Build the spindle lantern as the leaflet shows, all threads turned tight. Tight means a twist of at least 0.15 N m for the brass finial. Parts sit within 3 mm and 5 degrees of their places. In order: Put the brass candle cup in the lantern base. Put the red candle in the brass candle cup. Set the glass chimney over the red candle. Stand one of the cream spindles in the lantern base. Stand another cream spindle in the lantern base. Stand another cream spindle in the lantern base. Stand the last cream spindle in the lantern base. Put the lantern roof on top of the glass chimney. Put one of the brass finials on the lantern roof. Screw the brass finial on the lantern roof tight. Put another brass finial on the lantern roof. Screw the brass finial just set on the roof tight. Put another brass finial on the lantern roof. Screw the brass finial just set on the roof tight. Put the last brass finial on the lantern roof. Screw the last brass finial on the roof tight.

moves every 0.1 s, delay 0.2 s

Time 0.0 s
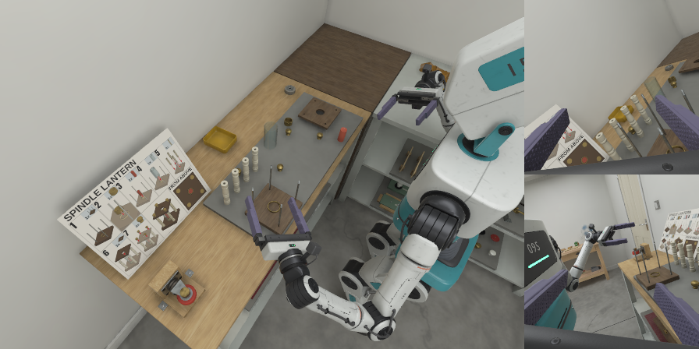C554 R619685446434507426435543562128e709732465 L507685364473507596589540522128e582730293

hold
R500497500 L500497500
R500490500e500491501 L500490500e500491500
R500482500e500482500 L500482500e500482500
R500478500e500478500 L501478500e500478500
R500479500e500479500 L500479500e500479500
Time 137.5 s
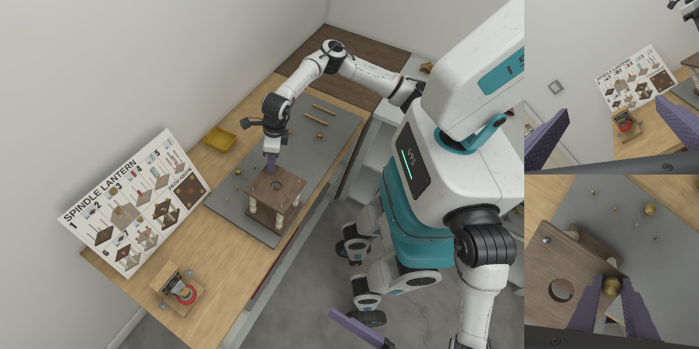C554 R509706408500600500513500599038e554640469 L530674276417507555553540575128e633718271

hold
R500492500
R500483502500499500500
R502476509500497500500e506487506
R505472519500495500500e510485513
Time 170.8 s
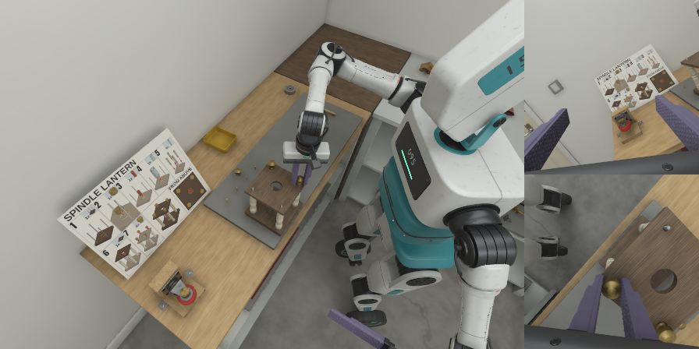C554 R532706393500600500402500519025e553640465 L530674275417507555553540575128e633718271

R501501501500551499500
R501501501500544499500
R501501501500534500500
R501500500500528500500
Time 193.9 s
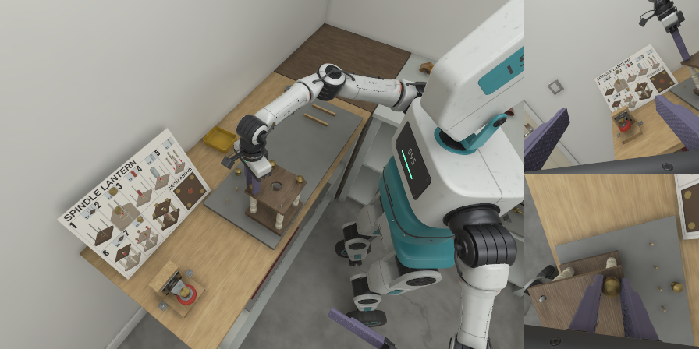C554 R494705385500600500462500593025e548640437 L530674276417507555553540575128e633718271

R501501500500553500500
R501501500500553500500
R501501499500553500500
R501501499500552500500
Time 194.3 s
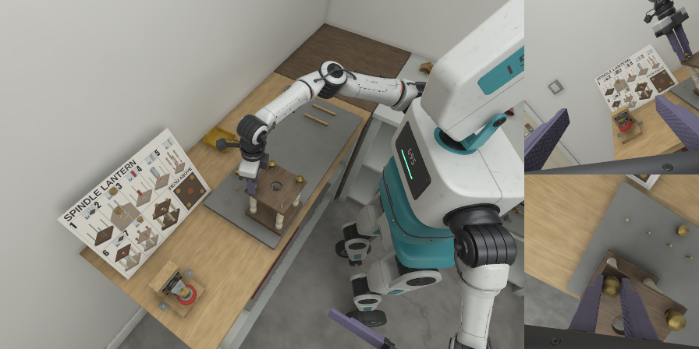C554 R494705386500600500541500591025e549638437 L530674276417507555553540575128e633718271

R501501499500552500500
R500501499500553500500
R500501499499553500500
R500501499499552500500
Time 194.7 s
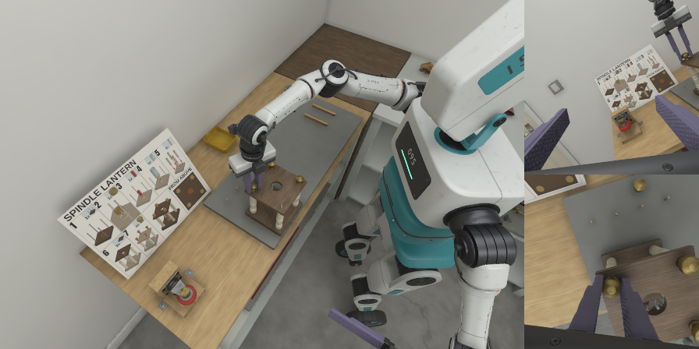C554 R494705386500600501594500534025e549637437 L530674276417507555553540575128e633718271

R500501499500552500500
R500501499500541500512
R500501499500520500500
hold
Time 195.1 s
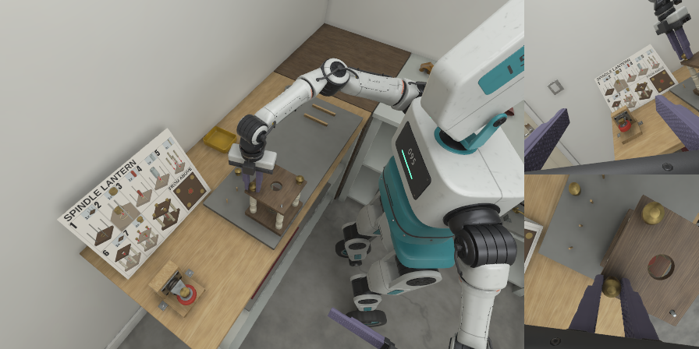C554 R494705386500600500593500462026e549635436 L530674276417507555553540575128e633718271

hold
hold
hold
R500499501500488500500
R500500500500466500500
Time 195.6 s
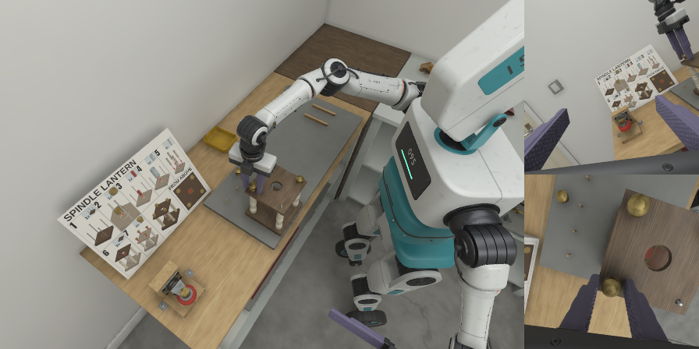C554 R494705385500600500591500458038e549635436 L530674276417507555553540575128e633718271

R500500500500452500500
R500500500500448500500
R500500500500447500500
R500500500500447500500
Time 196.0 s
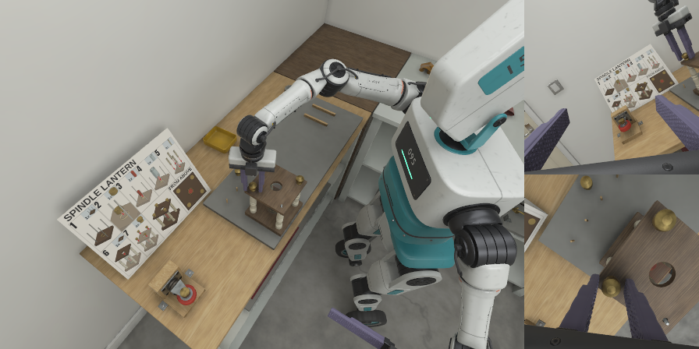C554 R494705385500600500599500510038e549637437 L530674276417507555553540575128e633718271

R500500500500448500500
R500500500500448500500e500500500
R500500500500447500500
R500500500500447500500
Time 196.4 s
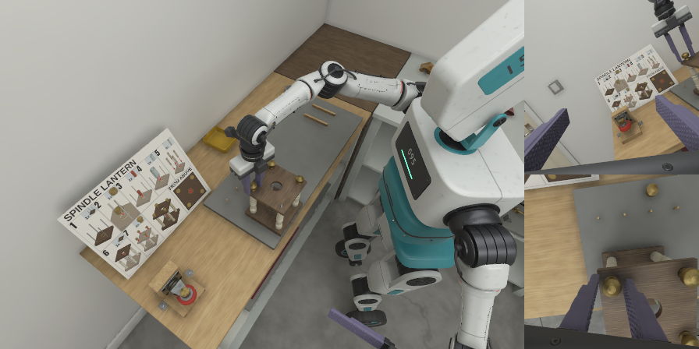C554 R494705385500600500561500579038e548638437 L530674276417507555553540575128e633718271

R500500500500447500500
R500500500500447500500
R500500500500448500500
R500500500499448500500
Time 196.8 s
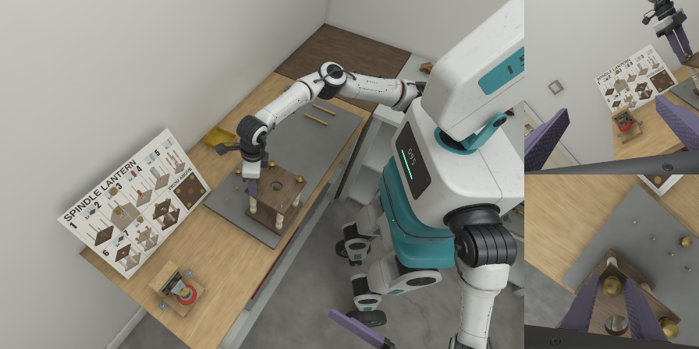C554 R494705385500600500485500599038e548640437 L530674276417507555553540575128e633718271

R499500500500447500500
R500500500500447500500
R500501500500448500500
R500500500500448500500
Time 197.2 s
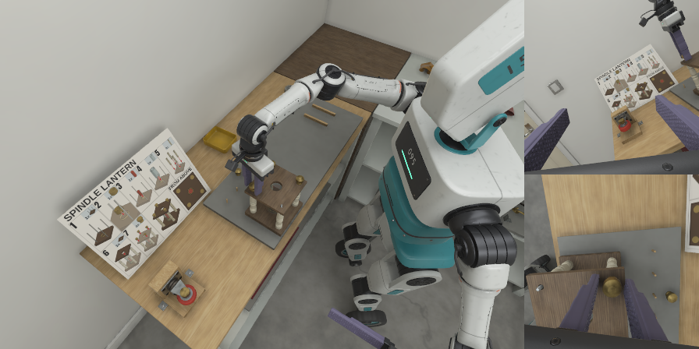C554 R494705385500600500418500557038e548641438 L530674276417507555553540575128e633718271

R500500500500447500500
R500500500500447500500
R500500500500448500500
R500500500500448500500
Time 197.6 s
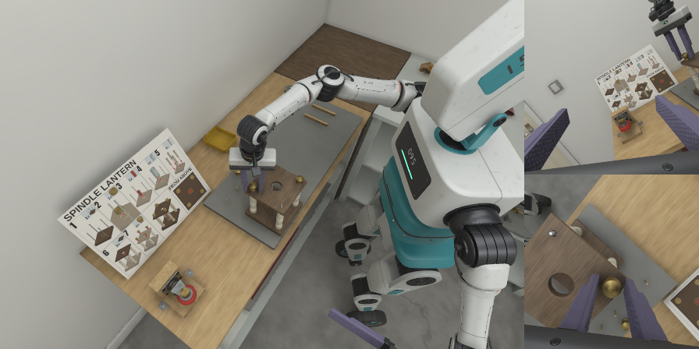C554 R494705385500600500402500480038e547643438 L530674276417507555553540575128e633718271

R500500500500447500500
R500500500500447500500
R500500500500447500500
R500500500500448500500
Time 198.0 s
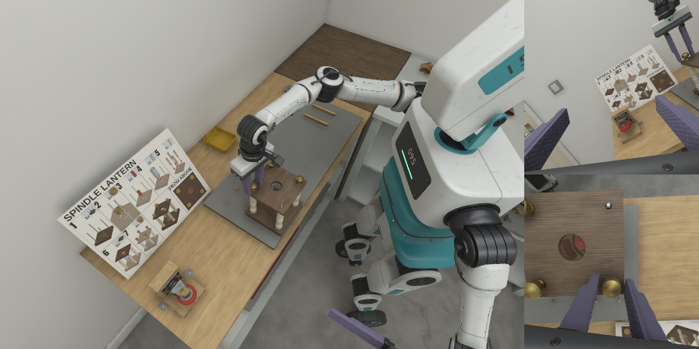C554 R494705385500600500446500416038e547644438 L530674276417507555553540575128e633718271

R500500500500448500500
R500500500501447500500
R500500500501459500500
R500500500500481500500
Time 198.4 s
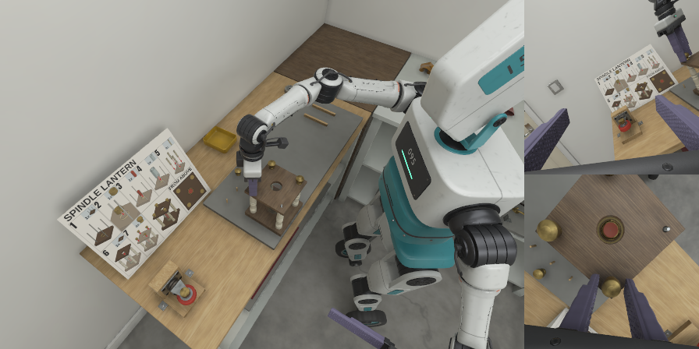C554 R494705385500600500523500403038e547645438 L530674276417507555553540575128e633718271

hold
R500500500500500500500
hold
R500500500500500500480
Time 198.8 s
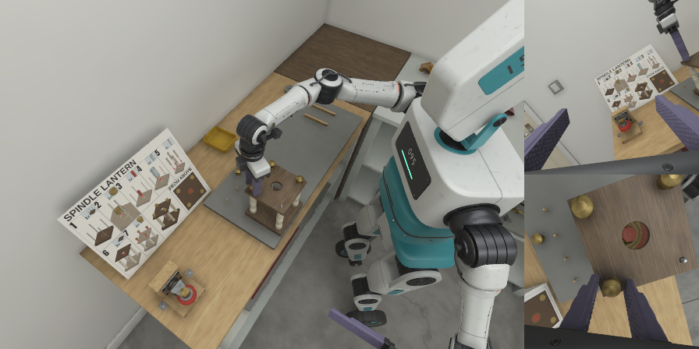C554 R494705385500600500549500413038e547645438 L530674276417507555553540575128e633718271

hold
hold
hold
hold
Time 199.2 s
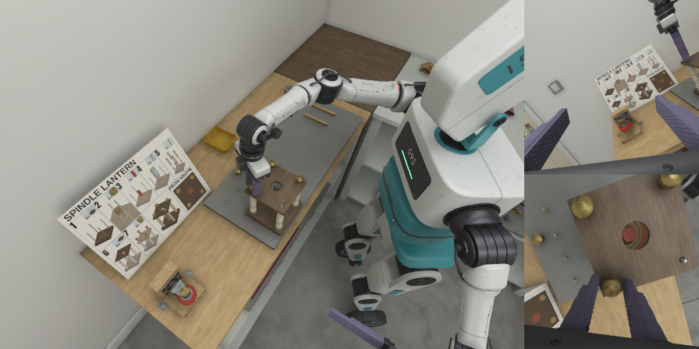C554 R494705385500600500549500413026e547645438 L530674276417507555553540575128e633718271

hold
R500500500500512500500
R500501500500534500500
R500501500500548500500e501495500
R500501500500552500500
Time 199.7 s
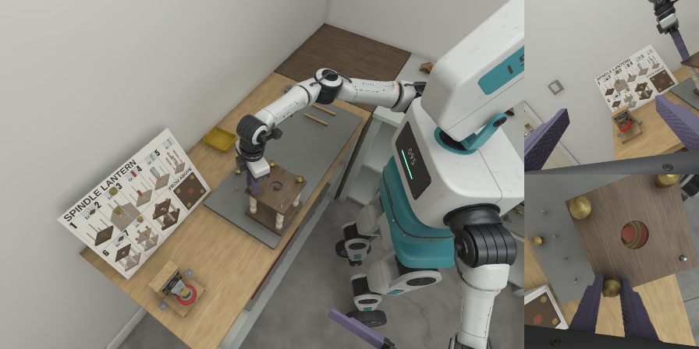C554 R494705385500600500535500406026e547645438 L530674276417507555553540575128e633718271

R500501500500552500500
R500501500500552500500
R500501500500553500500
R500501500500553500500
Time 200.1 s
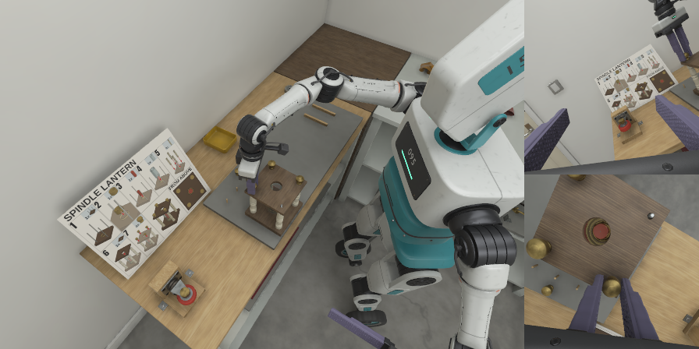C554 R494705385500600500459500409026e547643438 L530674276417507555553540575128e633718271

R500501500500553500500
R500501500500553500500
R500501500500553500500
R500501499500552500500
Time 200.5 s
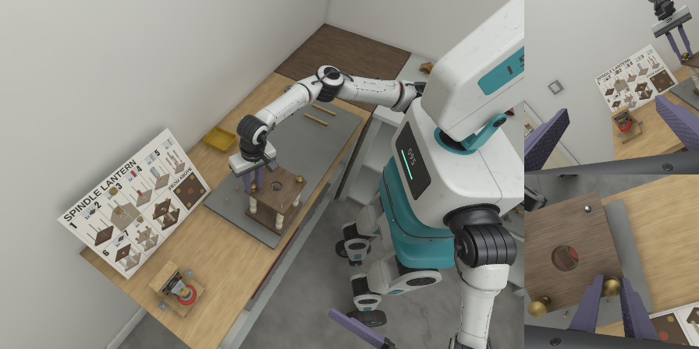C554 R494705385500600500405500468026e548642438 L530674276417507555553540575128e633718271

R500501499500552500500
R500501499500553500500
R500501500500553500500
R500501500500553500500
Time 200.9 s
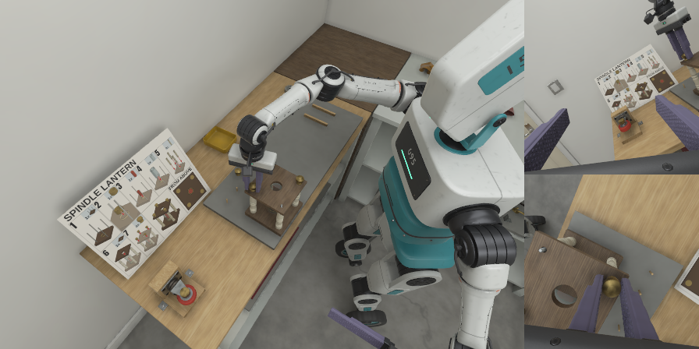C554 R494705386500600500411500546026e548641438 L530674276417507555553540575128e633718271

R500501500500553500500
R500501499500552500500e502494499
R500501499500552500500
R500501500500553500500
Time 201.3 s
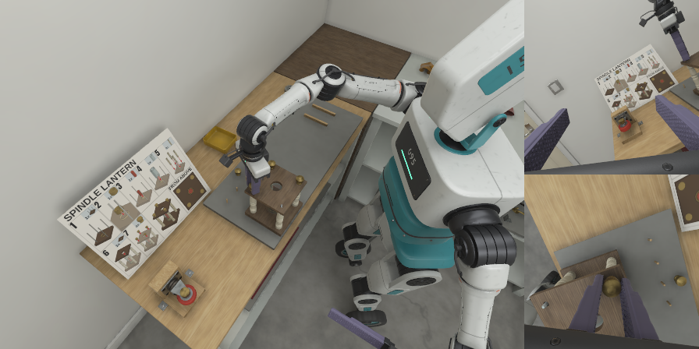C554 R494705385500600500472500596026e548640437 L530674276417507555553540575128e633718271

R500501500500553500500
R500501500500553500500
R500501500500553500500
R500501500500552500500
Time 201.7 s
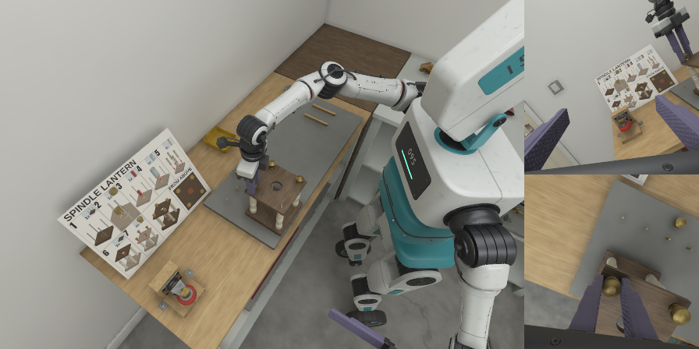C554 R494705385500600500550500587026e548638437 L530674276417507555553540575128e633718271

R500501500500552500500
R500501500500553500500
R500501500500553500500
R500501500500553500500
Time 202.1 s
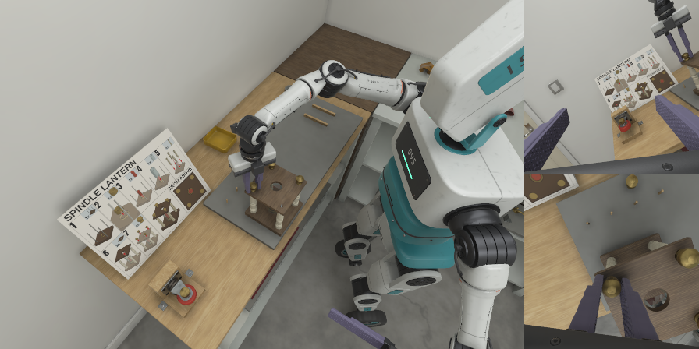C554 R494705385500600500597500524026e549637437 L530674276417507555553540575128e633718271

R500501500500540500512
R500501500500519500500
hold
hold
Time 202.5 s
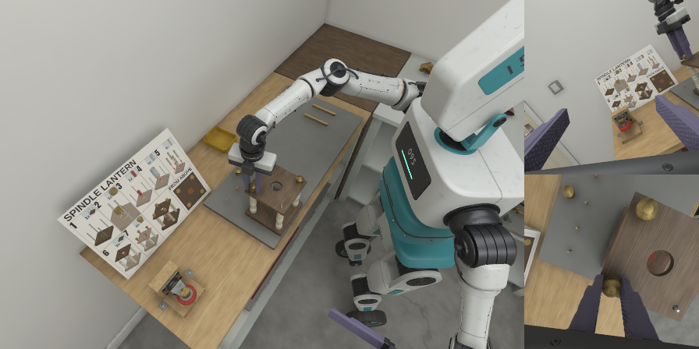C554 R494705385500600500591500460028e549636436 L530674276417507555553540575128e633718271

R500499500500488500500
R500499500500466500500
R500500500500452500500
R500500500500448500500
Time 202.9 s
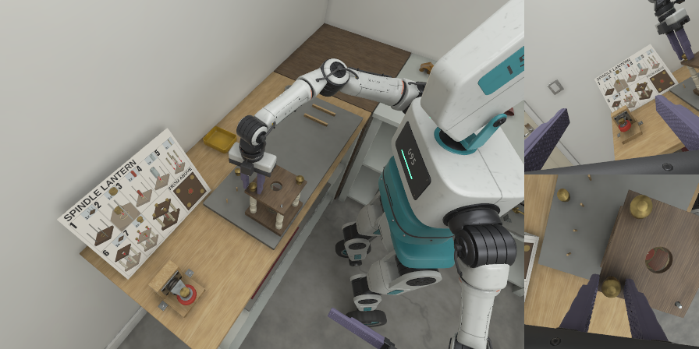C554 R494705385500600500596500472038e549636437 L530674276417507555553540575128e633718271

R500500500500447500500
R500500500500447500500
R500500500500447500500
R500500500500448500500
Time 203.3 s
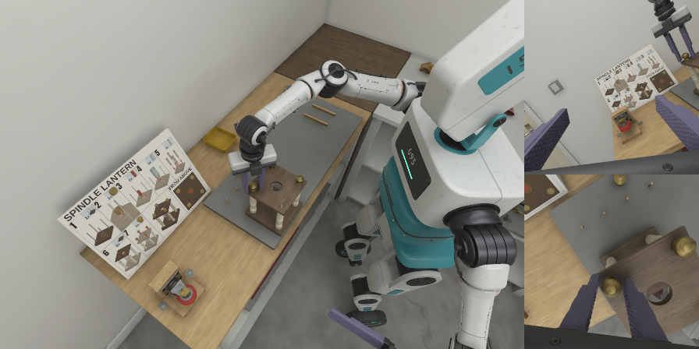C554 R494705385500600500587500549038e548638437 L530674276417507555553540575128e633718271

R500500500499448500500
R499501500499447500500e500500501
R500500500500447500500
R500499500500448501500
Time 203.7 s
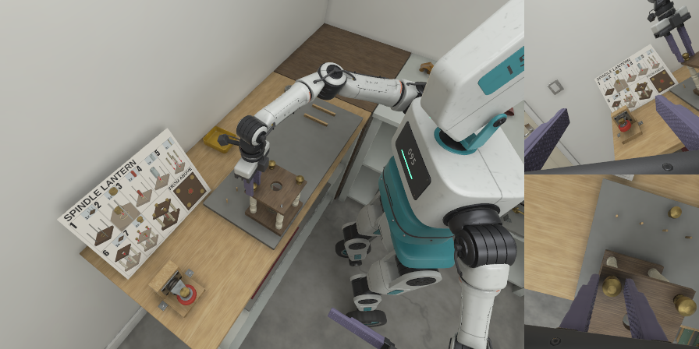C554 R494705385500600500525500597038e548639437 L530674276417507555553540575128e633718271

R500501500500448500500
R500500500500447500500
R500500500500447500500
R500500500500447500500
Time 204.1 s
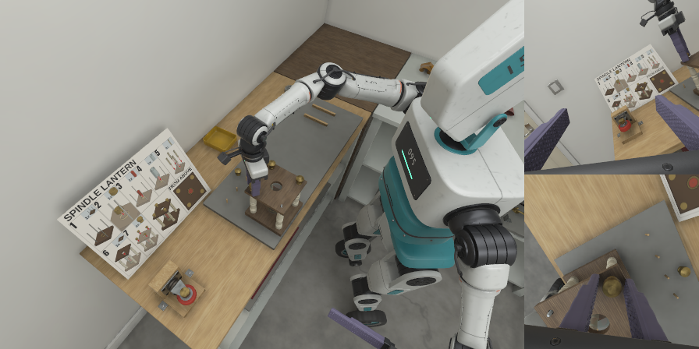C554 R494706385500600500448500585038e548640438 L530674276417507555553540575128e633718271

R500500500500448500500
R500500500500448500500
R500500500500447500500
R500500500500447500500
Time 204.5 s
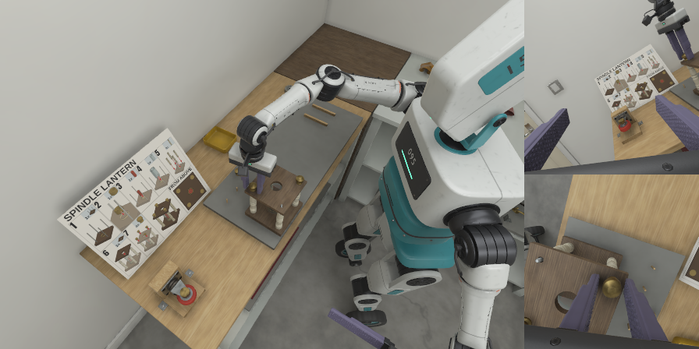C554 R494705385500600500402500521038e548642438 L530674276417507555553540575128e633718271

R500500500500448500500
R500500500500448500500
R500501500500447499500
R500501500500447499500
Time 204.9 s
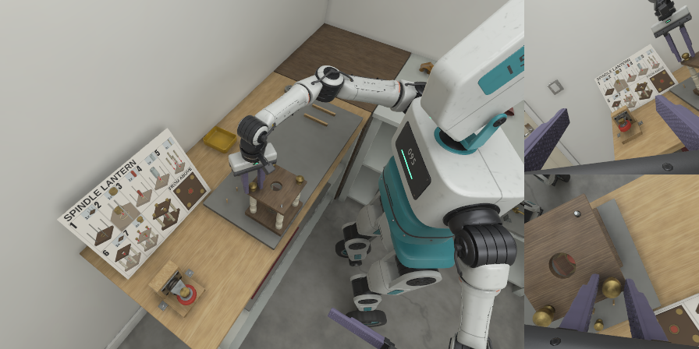C554 R494705385499600500417500444038e547643439 L530674276417507555553540575128e633718271

R500500500500447500500
R500499500500447501500
R500500500500448500500
R500500500500448500500
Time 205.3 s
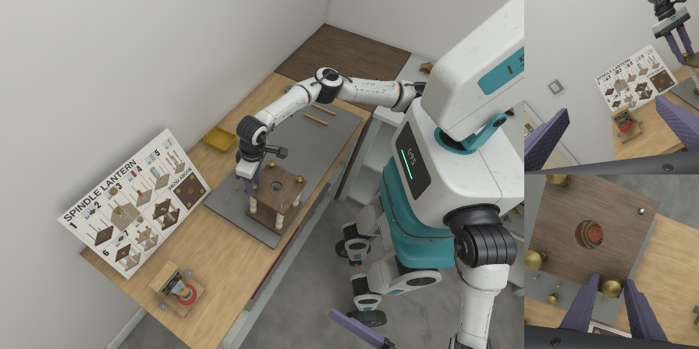C554 R494705385500600500484500401038e547644439 L530674276417507555553540575128e633718271

R500500500500459500500
R500500500500481500500
hold
hold
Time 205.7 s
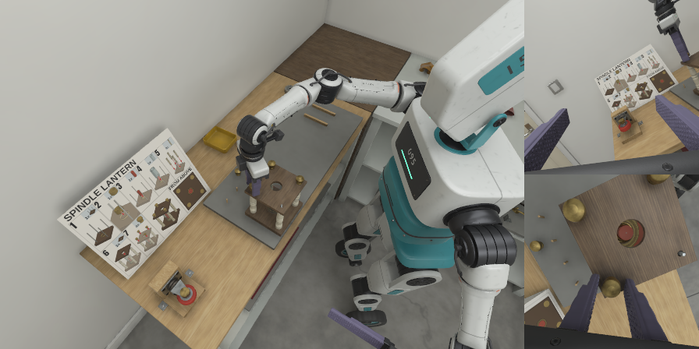C554 R494705385500600500548500412038e547645438 L530674276417507555553540575128e633718271

hold
R500500500500500500476
hold
hold
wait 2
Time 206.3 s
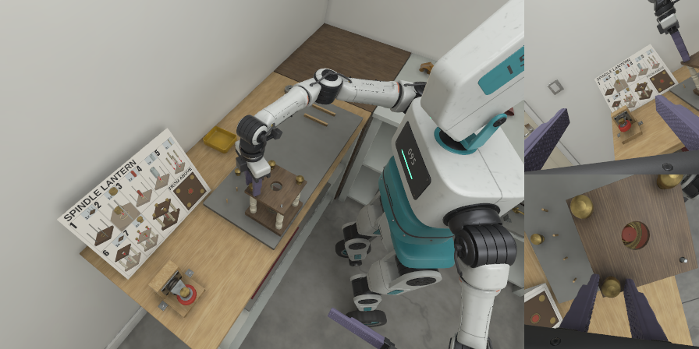C554 R494705385500600500549500413038e547645438 L530674276417507555553540575128e633718271

hold
R500500500500511500500
R500500500500530500500
R500500500500544500500
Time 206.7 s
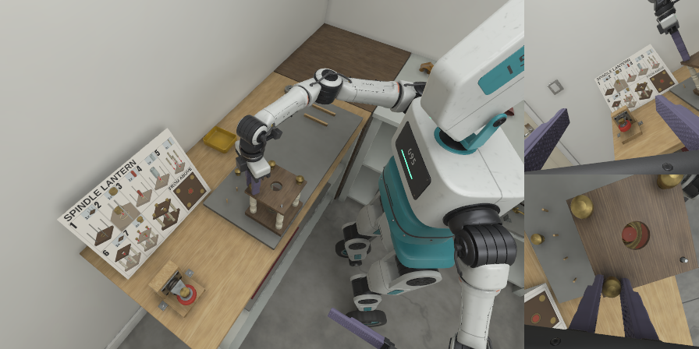C554 R494705385500600500547500411026e547645438 L530674276417507555553540575128e633718271

R500500500500548500500
R500500500500548500500e500496499
R500500500500548500500
R500500500500548500500
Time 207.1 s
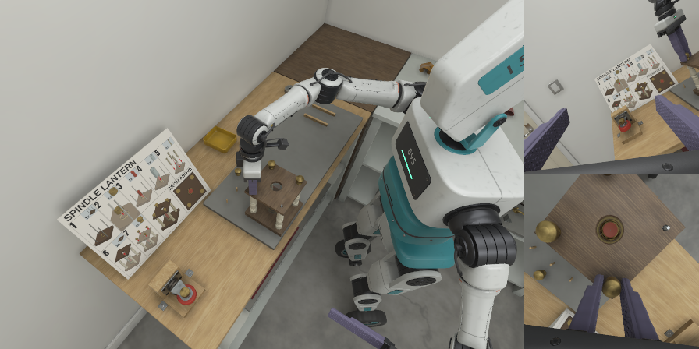C554 R494705385500600500483500401026e547644438 L530674276417507555553540575128e633718271

R500500500500548500500
R500500500500549500500
R500500500500549499500
R500500500500548499500
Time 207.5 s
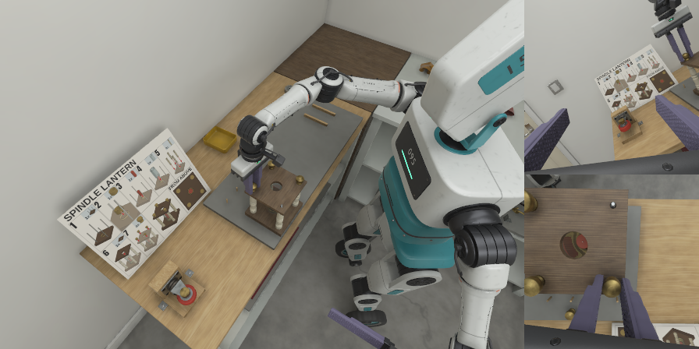C554 R494705385500600500421500438026e547643438 L530674276417507555553540575128e633718271

R500500500500548500500
R500501500500548500500
R500501500500548500500e500495498
R500501500500548500500
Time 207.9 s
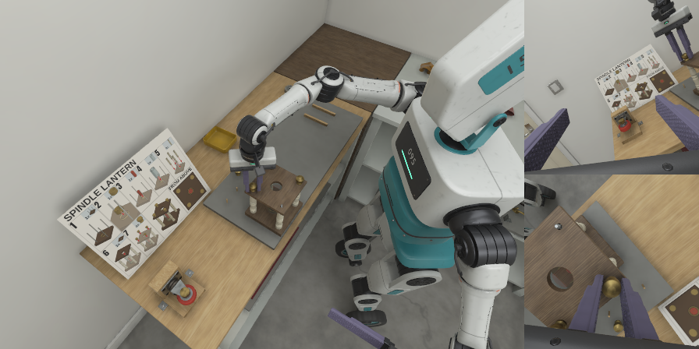C554 R494705385500600500400500508026e547643438 L530674276417507555553540575128e633718271

R500501500500548500500
R500501500500549500500
R500501500500549500500
R500501500500543500500
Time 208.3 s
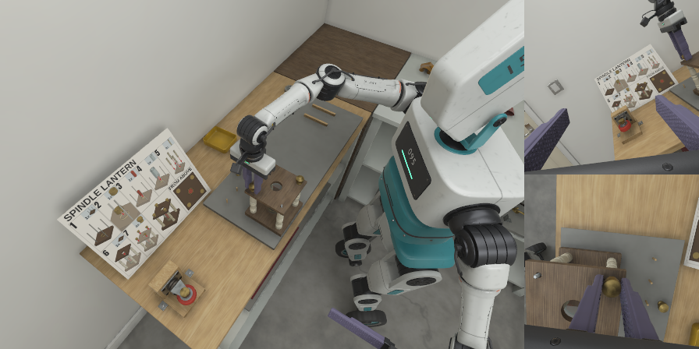C554 R494706385500600500431500573026e548641438 L530674276417507555553540575128e633718271

R500501500500534499500
R500501500500528499500
R500501500500526500500
R500501500500526500500
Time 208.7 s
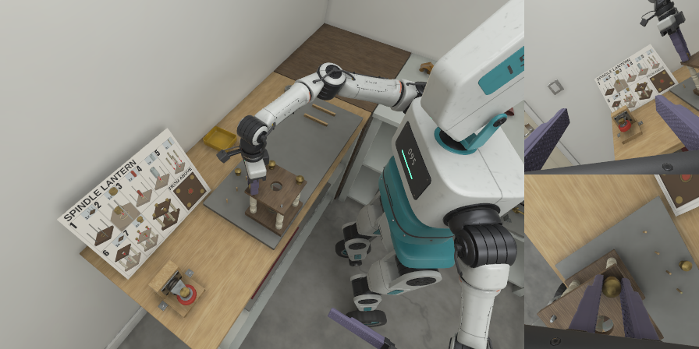C554 R494706385500600500485500599026e548640437 L530674276417507555553540575128e633718271

R500501500500527500500
R500500500500527500500
R500500500500526500500
R500500500500521500500
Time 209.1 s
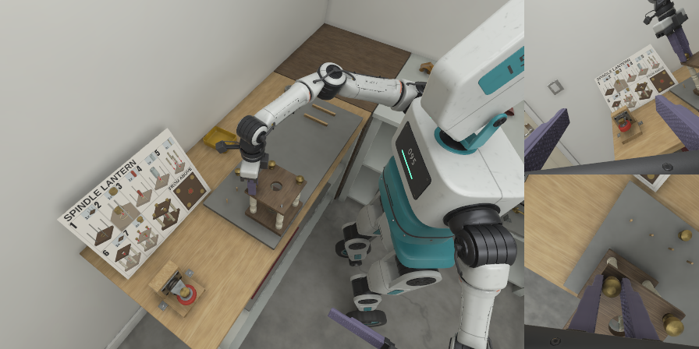C554 R494706385500600500524500597026e548639438 L530674276417507555553540575128e633718271

hold
R499500500500503500500
hold
hold
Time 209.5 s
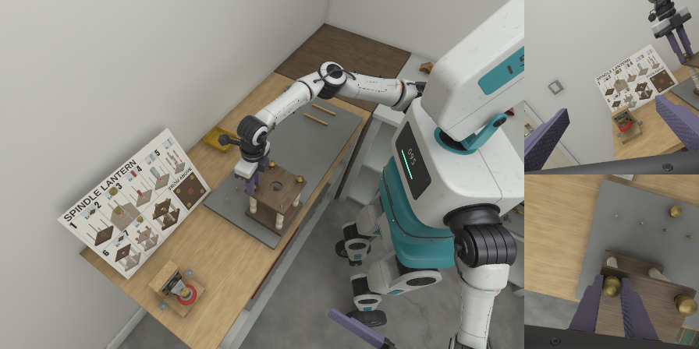C554 R494706385500600500546500589026e548639438 L530674276417507555553540575128e633718271

R499500500500501500512
hold
hold
hold
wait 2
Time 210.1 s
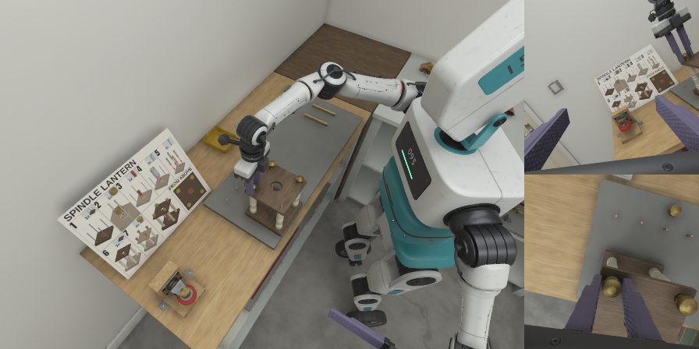C554 R494706385500600500546500589037e548639437 L530674276417507555553540575128e633718271

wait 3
R500491501
R499482503500499500500
R496480512500496500500
R491484523500493500500
